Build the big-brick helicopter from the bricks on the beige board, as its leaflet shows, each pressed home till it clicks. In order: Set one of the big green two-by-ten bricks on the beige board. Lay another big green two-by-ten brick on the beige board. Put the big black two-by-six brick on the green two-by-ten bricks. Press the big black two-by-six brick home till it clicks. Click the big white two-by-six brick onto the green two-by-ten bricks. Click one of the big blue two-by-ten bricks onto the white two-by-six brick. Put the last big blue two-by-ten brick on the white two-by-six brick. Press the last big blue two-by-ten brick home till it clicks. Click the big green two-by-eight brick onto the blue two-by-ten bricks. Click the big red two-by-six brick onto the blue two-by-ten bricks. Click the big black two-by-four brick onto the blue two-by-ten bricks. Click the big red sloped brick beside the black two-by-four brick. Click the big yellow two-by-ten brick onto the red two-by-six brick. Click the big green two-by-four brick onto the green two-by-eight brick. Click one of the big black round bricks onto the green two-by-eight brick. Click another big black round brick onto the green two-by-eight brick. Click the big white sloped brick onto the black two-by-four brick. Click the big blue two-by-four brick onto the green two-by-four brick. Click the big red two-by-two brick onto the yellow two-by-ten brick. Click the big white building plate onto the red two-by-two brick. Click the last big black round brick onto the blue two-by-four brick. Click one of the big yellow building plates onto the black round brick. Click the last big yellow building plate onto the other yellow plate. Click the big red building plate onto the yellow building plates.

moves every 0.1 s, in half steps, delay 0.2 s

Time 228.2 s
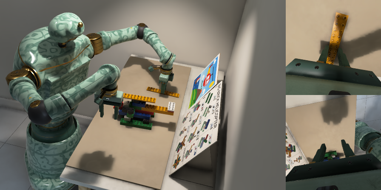C537 R479722501500600500401500517050e420690466 L547765614500600500527500596030e510702675

L499500502500500500470
hold
hold
hold
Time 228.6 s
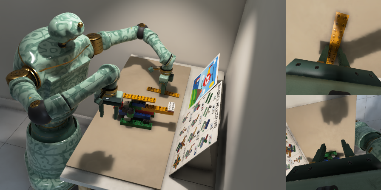C537 R479722501500600500401500517050e420690466 L547765614500600500527500596025e510702675

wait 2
L500490500
L498478499
L493460492500506500500
L486446483500512500500
L475432466500524500500
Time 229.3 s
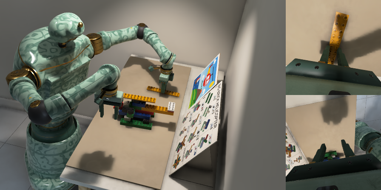C537 R479722501500600500401500517050e420690466 L547762614500600500528500596025e510701675

L466424450502536501500
L458420436502544501500
L450418425500552500500
L447422421500554500500
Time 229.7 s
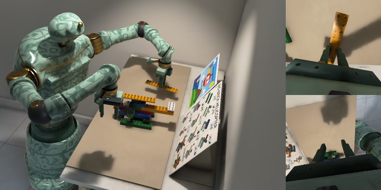C537 R479722501500600500401500517050e420690466 L541747605500600500548500588025e513694669

L447426421502554501500
L447438421502556501500
L447450421499556502500
L446466423499554502500
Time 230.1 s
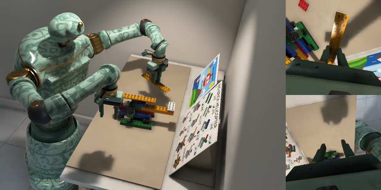C537 R479722501500600500401500517050e420690466 L530730587501600501580499561025e517685655

L446482423498554499500
L447494421498554499500
L449498422499554502500
L455500432499548502500
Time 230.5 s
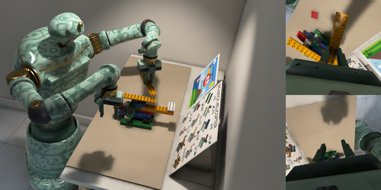C537 R479722501500600500401500517050e420690466 L519724569501600500598499522025e519681638

L463502443498538499500
L474508461498526499500
L483512477500516500500
L491508491
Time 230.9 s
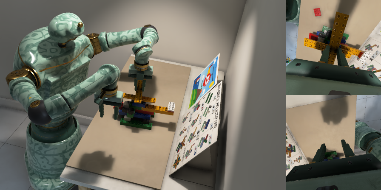C537 R479722501500600500401500517050e420690466 L510724555500600500599500489025e519682625

hold
hold
hold
hold
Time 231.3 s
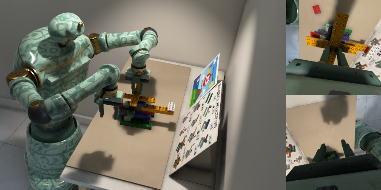C537 R479722501500600500401500517050e420690466 L508726553500600500599500484025e519683623

L499500502500502500500
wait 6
L498502499498498499500
L497504496
L499506497
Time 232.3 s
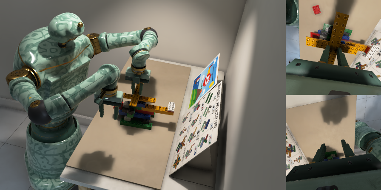C537 R479722501500600500401500517050e420690466 L508726553500600500599500484025e520684623

L498508499499500502500
L498508499
L500506500
L499504502
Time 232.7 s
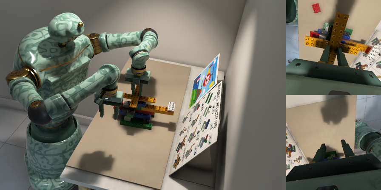C537 R479722501500600500401500517050e420690466 L508728552500600499599500484025e520685623

L497504501
hold
L500502500
L500506500
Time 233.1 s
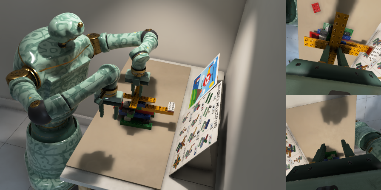C537 R479722501500600500401500517050e420690466 L508729552500600499599500484025e520686623

L499510502
L499516502
L499518502502500501500
L499514502
hold
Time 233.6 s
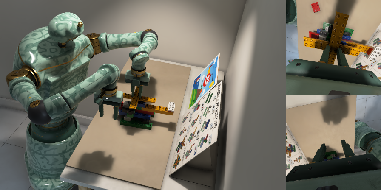C537 R479722501500600500401500517050e420690466 L508730552500600499599500484025e520686623

hold
L500508500
L500502500500500500510
L499502502500500500505
L497502501
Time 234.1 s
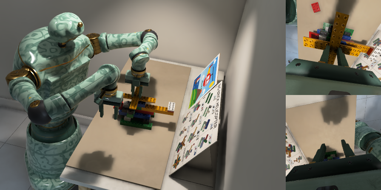C537 R479722501500600500401500517050e420690466 L508730552500600499599500484032e520686623

hold
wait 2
L500490500
L499478502500502500500
L492466511500510500500
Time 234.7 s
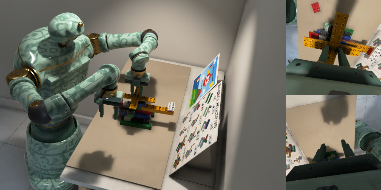C537 R479722501500600500401500517050e420690466 L508730552500600499599500484030e520685623

L481462526500524500513
L468474551500546500500
L454492571500566500500
L445516584501580498500
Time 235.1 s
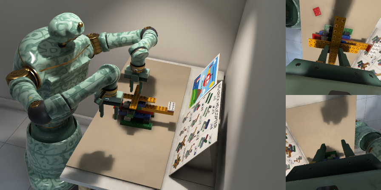C537 R479722501500600500401500517050e420690466 L505723556500600499596500471043e520682628

L439538590501586498500e511552559
L443558587502584501500e511568556
L450572580504576502500e506574547
L462578557503554499500
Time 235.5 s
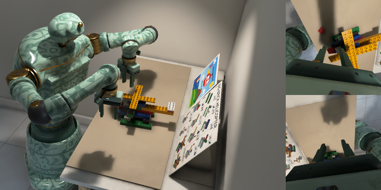C537 R479722501500600500401500517050e420690466 L493728575501600498562498421043e522693641

L475580534502534501500
L486576517502516501500
L496566507
L499548502
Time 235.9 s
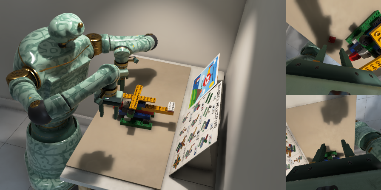C537 R479722501500600500401500517050e420690466 L486745585500600499530499405043e522708646

L497532501
L497514501
hold
L500500500
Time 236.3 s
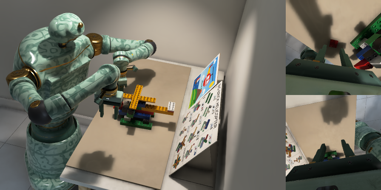C537 R479722501500600500401500517050e420690466 L486755586500600500529500404043e521714647

hold
hold
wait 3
L500508500
L498518499
